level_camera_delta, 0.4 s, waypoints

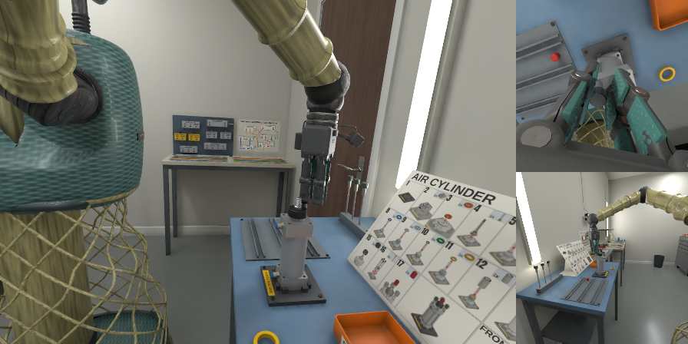R 131 155 496, 0 100 0, -46 0 -89, 20. Base. Camera 376, 1 22 97, 100 -6 0

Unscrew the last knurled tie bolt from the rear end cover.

R501499515500402500492 B500500500
